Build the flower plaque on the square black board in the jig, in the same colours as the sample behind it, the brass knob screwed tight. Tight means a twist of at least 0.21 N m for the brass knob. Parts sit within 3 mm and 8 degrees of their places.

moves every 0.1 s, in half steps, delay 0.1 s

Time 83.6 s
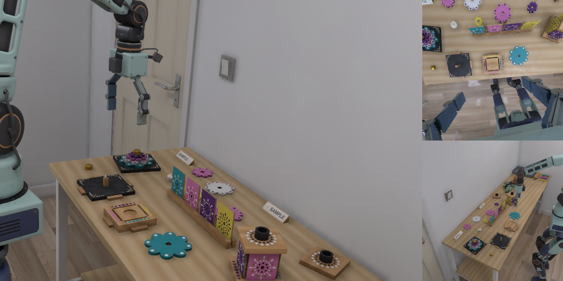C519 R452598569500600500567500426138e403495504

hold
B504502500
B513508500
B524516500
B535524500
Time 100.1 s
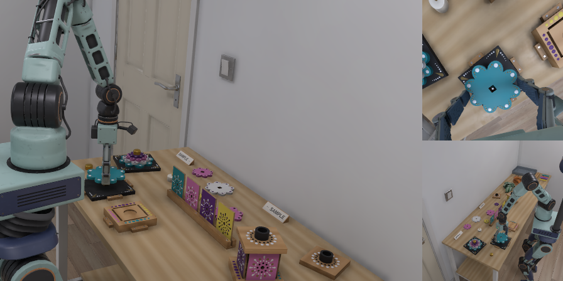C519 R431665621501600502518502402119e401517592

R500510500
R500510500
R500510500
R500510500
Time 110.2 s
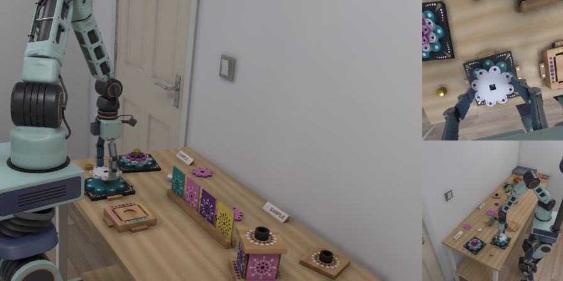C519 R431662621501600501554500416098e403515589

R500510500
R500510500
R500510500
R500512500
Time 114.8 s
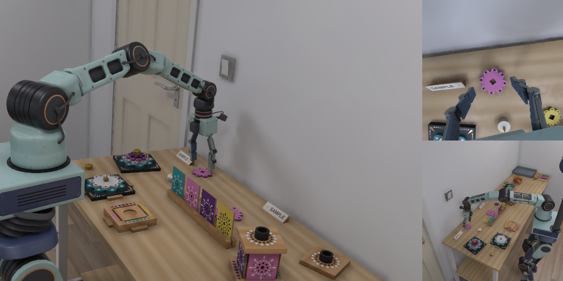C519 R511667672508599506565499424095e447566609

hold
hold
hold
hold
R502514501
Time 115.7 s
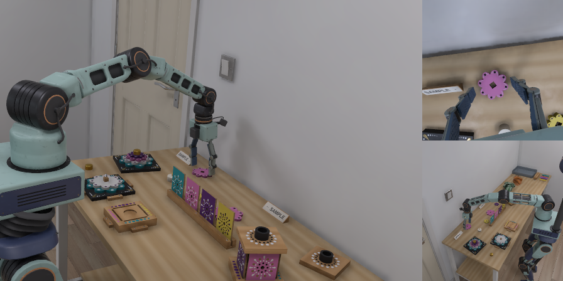C519 R511672672509599507565500424095e448570609

hold
hold
R500500500501500498466
hold
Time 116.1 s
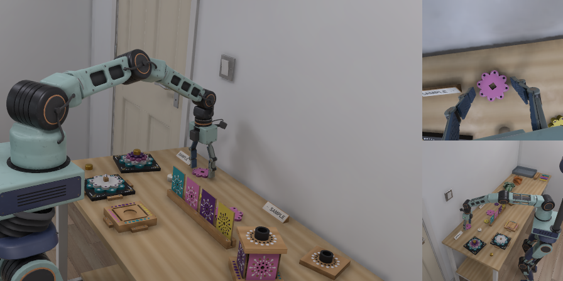C519 R511673672509599507565500424095e448570609

hold
hold
hold
hold
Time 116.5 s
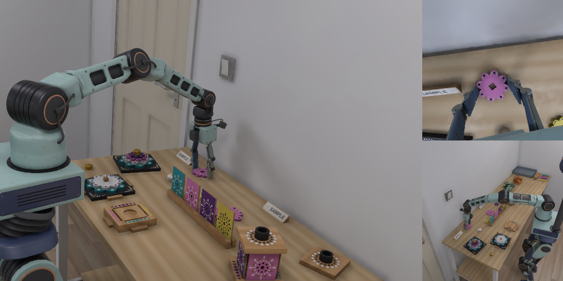C519 R511673672510599507565499424076e448570609

hold
hold
R497478498
R490454494
R465434480500490500500
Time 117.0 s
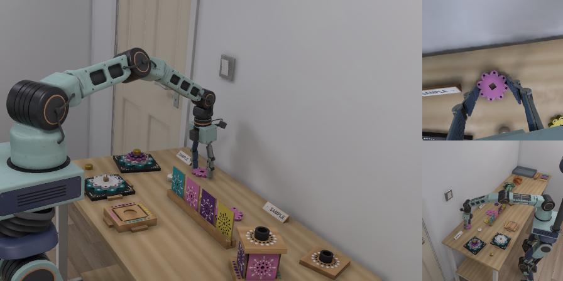C519 R511670672510599508565500424076e446565609

R439432461497480501500e444390491
R417444448497470501500e436382478
R404466439497464501500e441392470
R395484434497460501500
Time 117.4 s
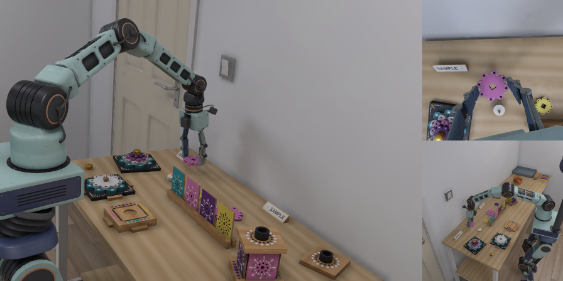C519 R496658663509599509577499436076e434540604

R394494433497456501500
R394498433499454502500
R394498433499454502500
R394498433499454502500
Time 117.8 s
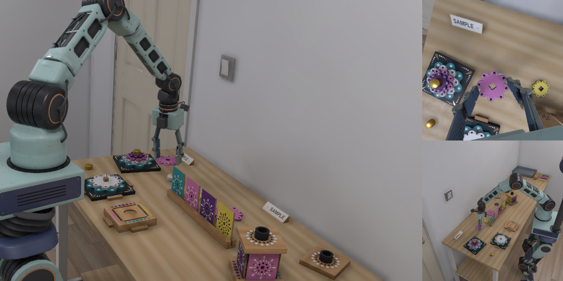C519 R473656648506599511594499465076e426522594

R395498434497454501500
R398500433497458501500
R398500433499460502500
R400502434499464502500
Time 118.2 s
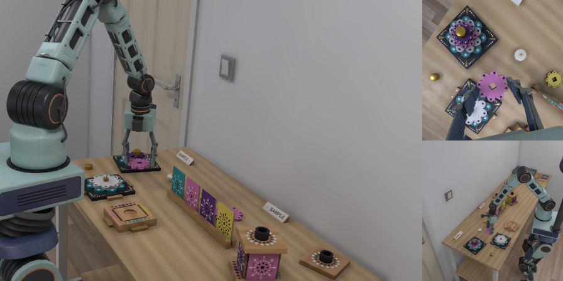C519 R450656633502599512600498498076e422512583

R406506438497470501500
R431512456497482501500
R454516471499492502500
R479510489
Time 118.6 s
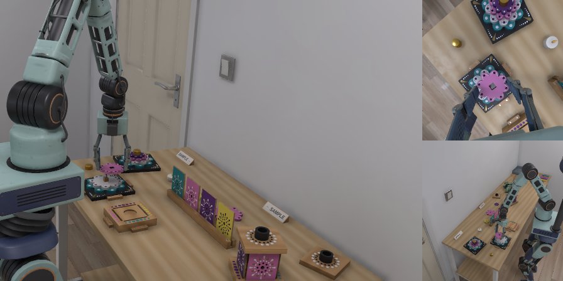C519 R433657622500599512599498516076e418508580

R495504497
R500500500
R500500500500500500500
hold
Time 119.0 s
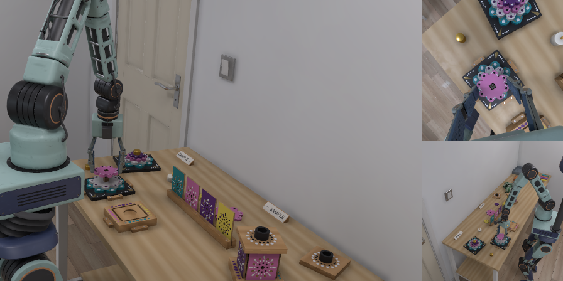C519 R431659621499599511598499517076e418508580

R502504501
R501508503499500502500
R499510502
R500510500
R500510500
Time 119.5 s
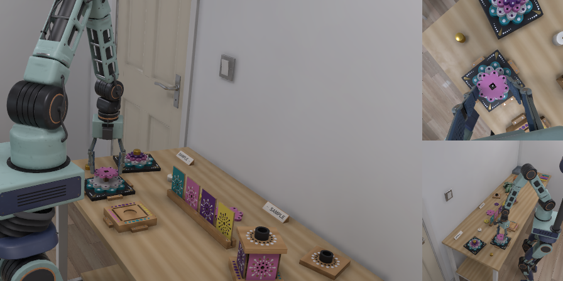C519 R431660621499599511599499517076e419510581

R500510500
R500510500
R500512500
R500512500
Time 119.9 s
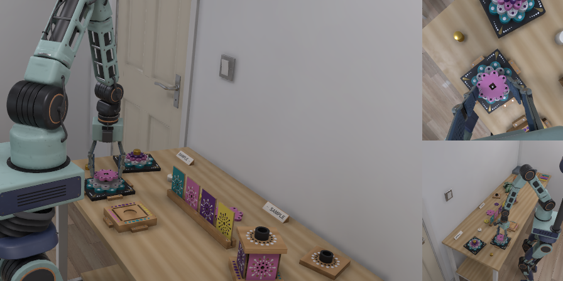C519 R431663621499599511598499517076e420511583

R500510500
R500510500
R500510500
R500510500
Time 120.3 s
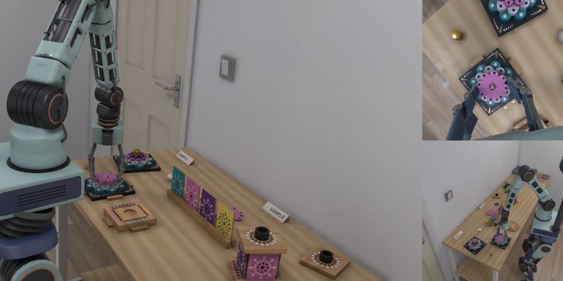C519 R431665621499599511598499517076e422513585

R499510502
hold
hold
R500502500502500501517
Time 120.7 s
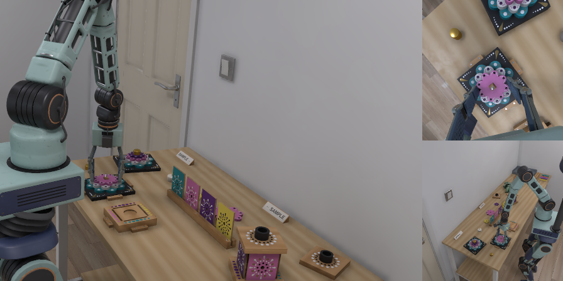C519 R431666621499599511599499517076e422514586

hold
R500502500500500500500
hold
hold
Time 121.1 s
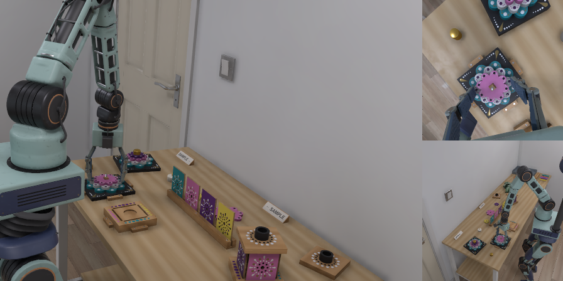C519 R431667621499599511598499517093e423514586

hold
R501476498
R505448496500500500482e467466462
R518418490498502499500e457450437
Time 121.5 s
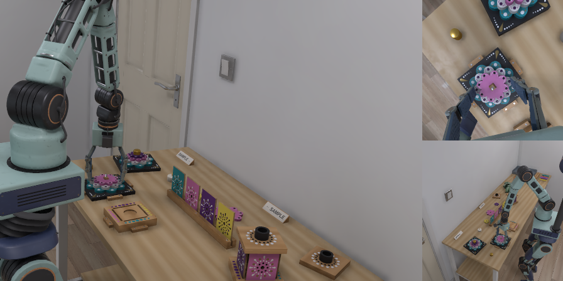C519 R431663621498599511598500517093e420510582

R533402485498506499500e463446420
R560406472498508499500
R585424459497510501500
R605452450496510500500
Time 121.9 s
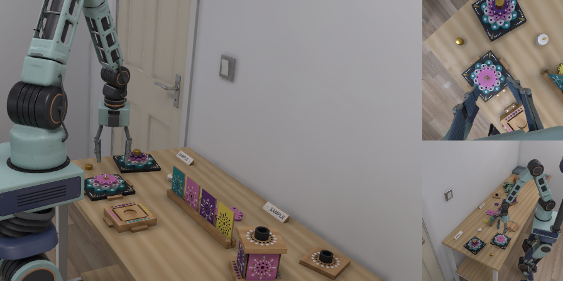C519 R440644616499599511599499513075e416500565

R612478446497510498500
R615492445497512498500
R616498443496514500500
R615502445496514500500
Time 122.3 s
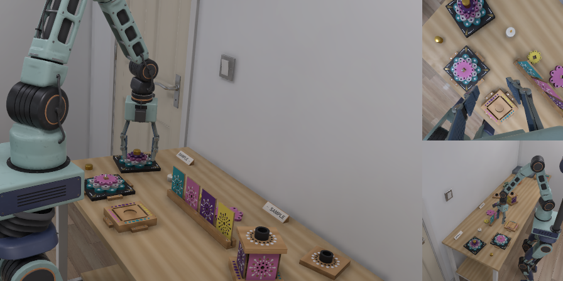C519 R461639606500600509600500506075e422500561

R617502446497512498500
R615500445497514498500e548520509
R614500444497514498500e550522510
R612500446498514499500e557526508
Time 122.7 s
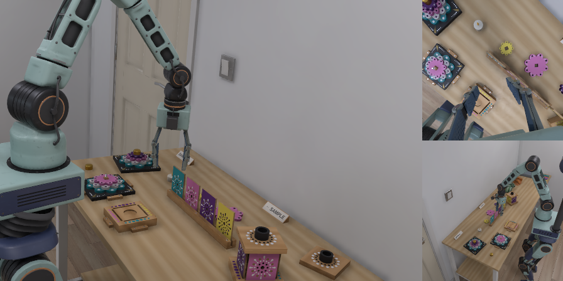C519 R490639592500600506600500494075e437505563

R615500445498514499500
R615500445497514498500
R615500445497514498500
R615502445497512498500
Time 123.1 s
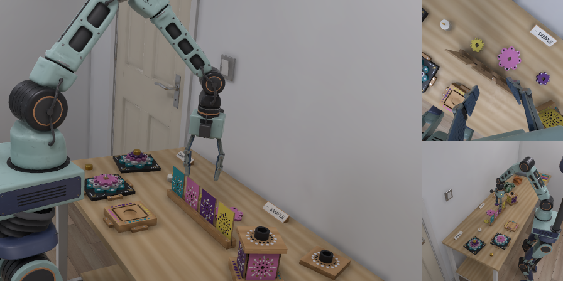C519 R515639580501600504599500484075e451513564

R614502444498512499500
R614506444498514499500
R610516446498512499500
R602540451497512498500e575578493
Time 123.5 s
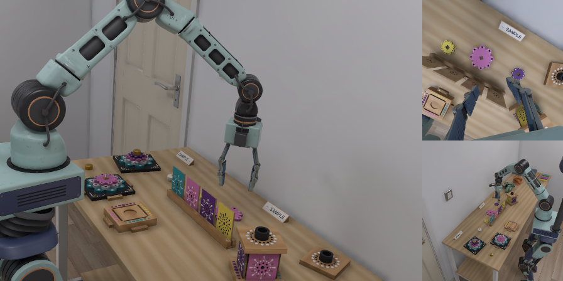C519 R540640568501600502597500474075e467525561

R592566456497510498500e573588494
R567590469498510499500e564588493
R542598482499508497500e548578495
R521586492e529558499
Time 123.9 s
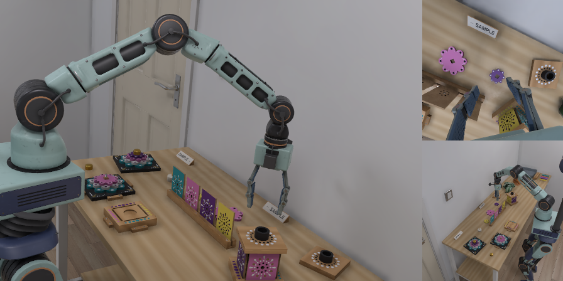C519 R557655559500600500594500467075e482545559

R507558500499502497500
R501530503
hold
hold
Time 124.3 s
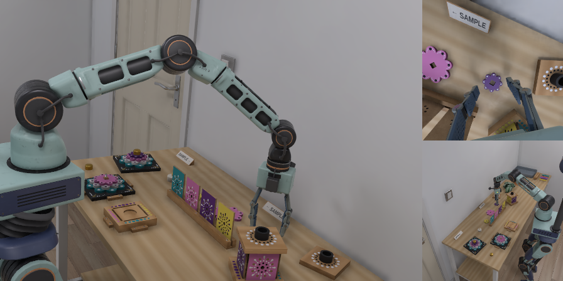C519 R559666558501600500594499466075e484550560

hold
hold
R498516499
R496532495500502500500
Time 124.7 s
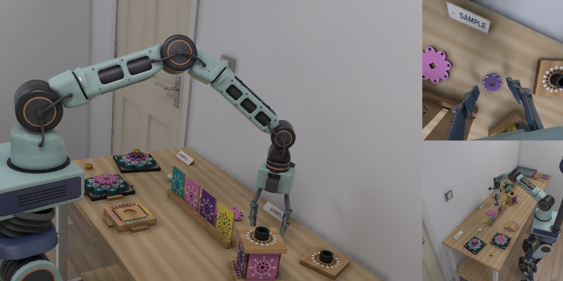C519 R559666558501600500594499466075e484550560

R498536496
R498528499
R500514500
hold
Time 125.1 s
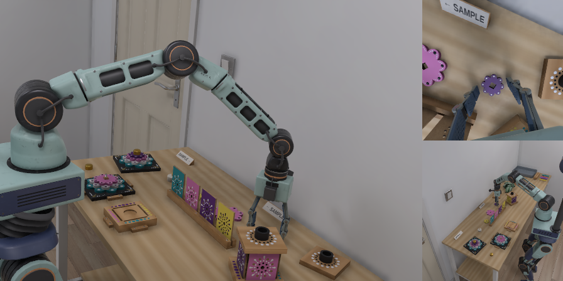C519 R559673558501600500594499465075e486554559

hold
R500500500500500500466
hold
hold
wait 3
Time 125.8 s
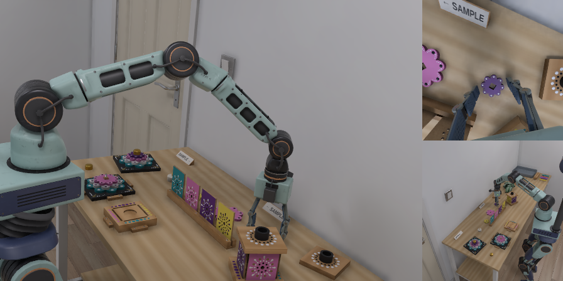C519 R559673558501600500594499465068e486554559

hold
hold
hold
hold
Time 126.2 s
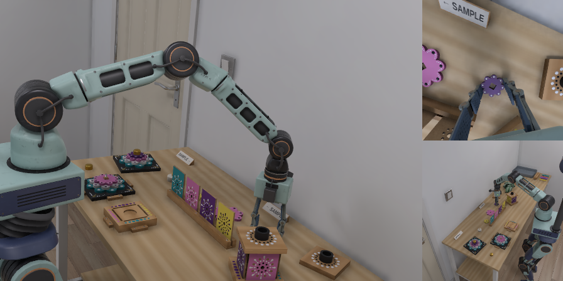C519 R559673558501600500594499465055e486554559

R500476500
R497448501
R493412503
R484394506499498502500
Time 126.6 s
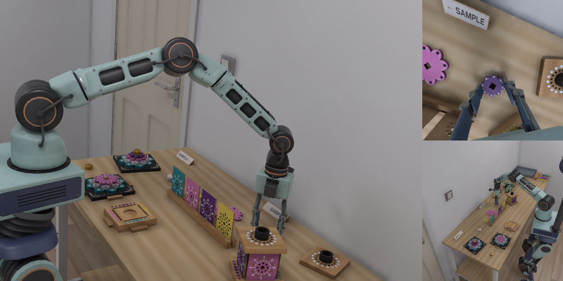C519 R558665558501600500594499465055e482546559

R463388517
R439396530499498502500e435412520
R415424541499496502500e424416527
R397452551499496502500
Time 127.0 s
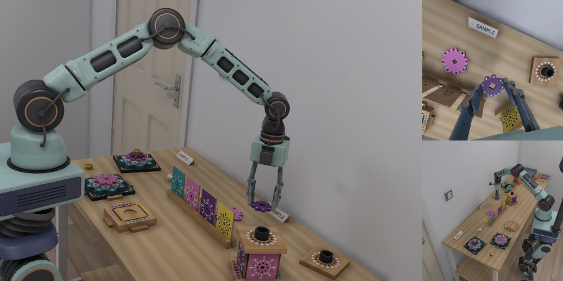C519 R549642563502600500594498466055e469527562

R388476554499496502500
R385490558499496502500
R383498558
R384500559501496503500
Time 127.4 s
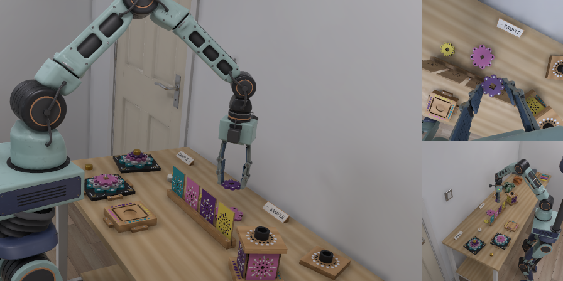C519 R524638575502600500595498469055e451514566

R384500557501496503500
R384498557499496502500e428468509
R383498558499496502500e428472509
R385498558499496502500e434476503
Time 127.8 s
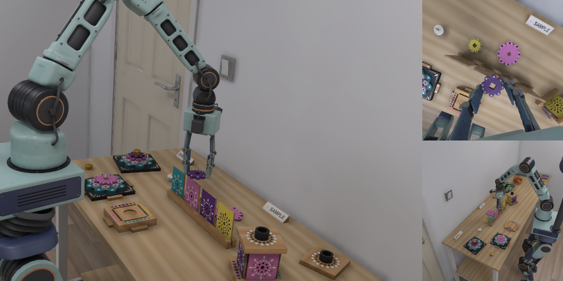C519 R499637588502600500596498472055e435506567

R386498556501496503500e440478498
R384498557501496503500
R384500557
R384500557500496500500
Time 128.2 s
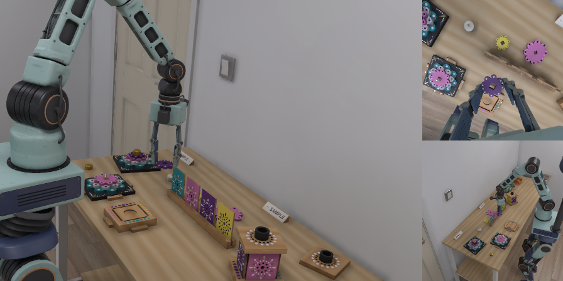C519 R473637600501600500597499474055e422502567

R384500557
R385504555501496503500
R389518555
R396538552501498503500
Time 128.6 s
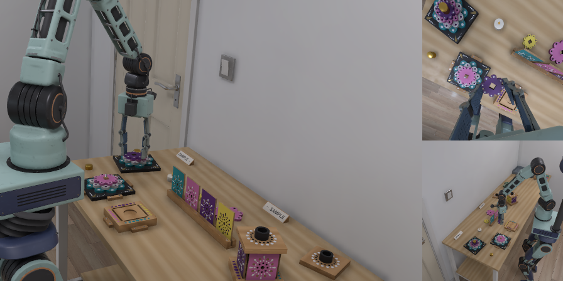C519 R448638612502600500597498477055e412501568

R414566543502498501500
R436586530502498501500e483542572
R465580518
R489556507
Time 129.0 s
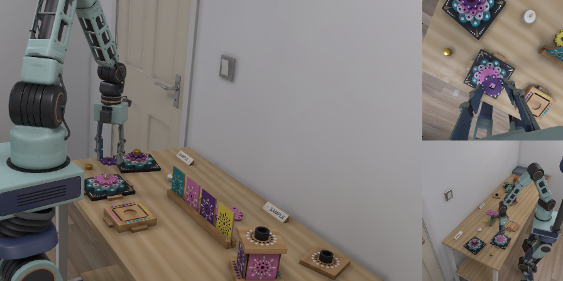C519 R431653620502600499598498478055e407509582

R499530502
hold
hold
hold
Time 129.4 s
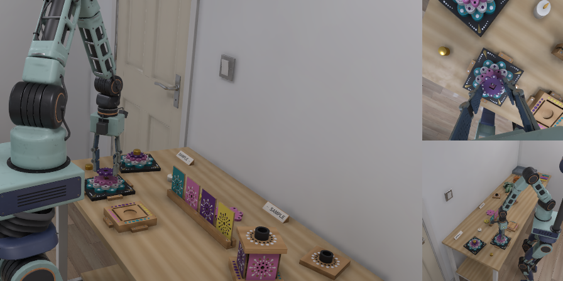C519 R430658621501600500598499478055e409511585

R501502498
R502506501500498500500
R501510503
R502510501
R500510500
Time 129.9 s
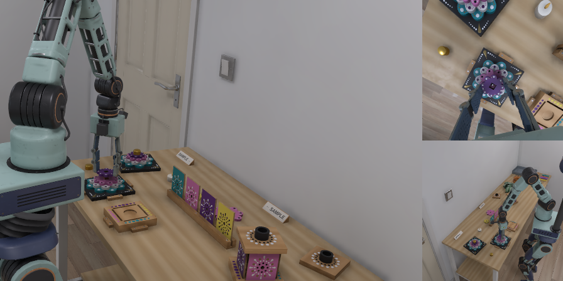C519 R431660621501600500598499479055e409512586

R500510500
R500510500
R500510500
R500510500
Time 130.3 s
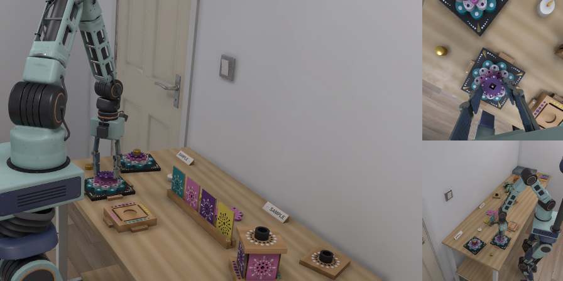C519 R431662621501600500598499479055e410513587

R500510500
R500508500
R500504500
hold
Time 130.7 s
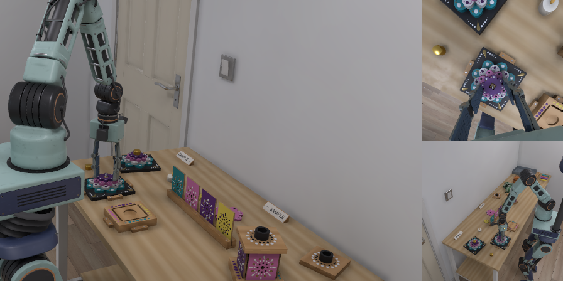C519 R431664621501600500598499479055e411514589

hold
R500502500500500500517
hold
hold
hold
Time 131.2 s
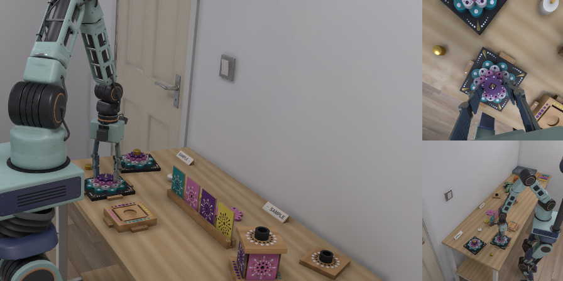C519 R431664621501600501598499479068e411515589

hold
hold
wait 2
R495480508
R486462522500498500478
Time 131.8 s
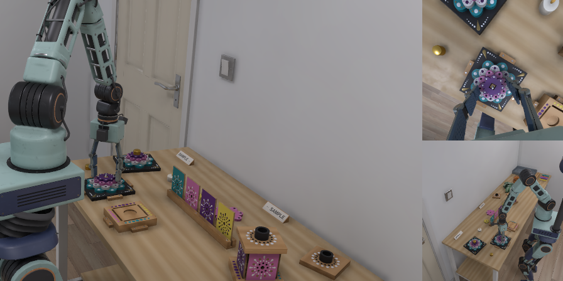C519 R430663622501600500598499479072e410514588

R473460542500482500500
R461472561500464500500
R459484564500454500500
R462494556499450502500
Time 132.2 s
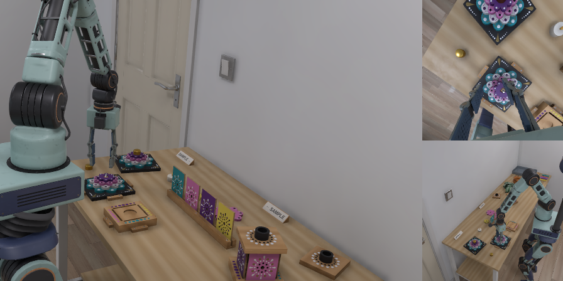C519 R423656633501600501600499502050e405513587

R467500552500450500500
R470502552500450500500
R468504551500450500500
R468506551500450500500e494522525
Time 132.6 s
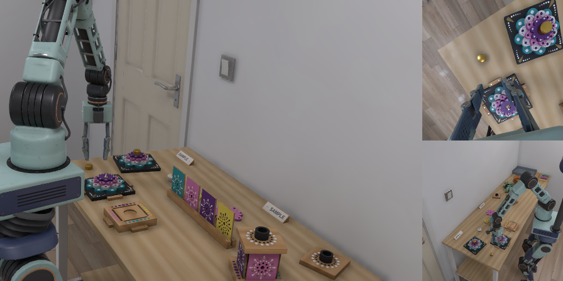C519 R416657645501600500592499539050e405517592

R465512556500448500500e492528531
R462518556500452500500e496534533
R474528545500466500500e497536531
R482532529502480501500
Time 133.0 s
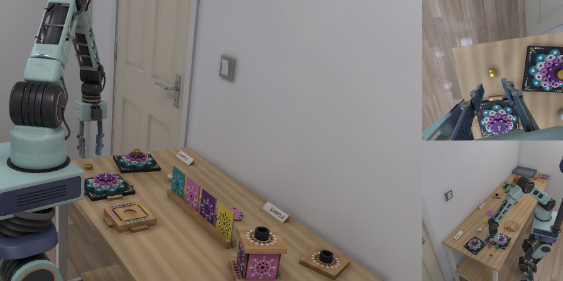C519 R408661656501600499573500568050e403525599

R490520515
hold
hold
hold
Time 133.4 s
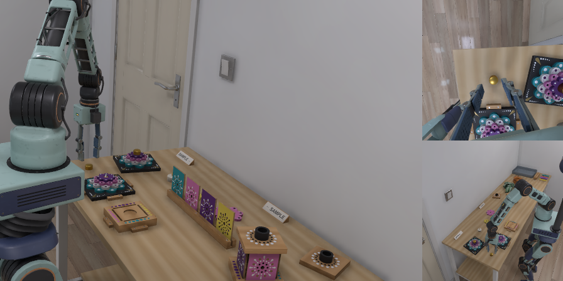C519 R407663658501600500571500571050e403527601

R501512503
R502526504
R502534504
R501534503
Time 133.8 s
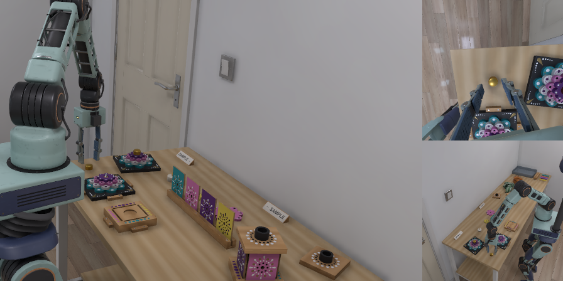C519 R408668659501600500571500570050e404530603

R499528502
R500522500
hold
hold
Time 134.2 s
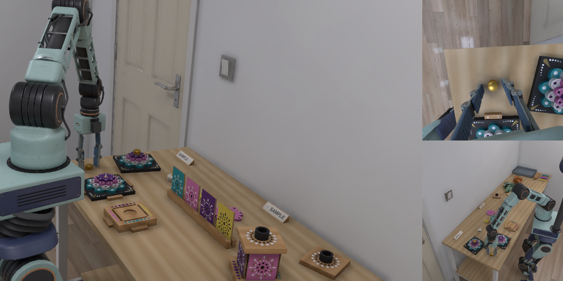C519 R408673659501600500571500570050e404533606

hold
R499500502500500500461
hold
R500500500
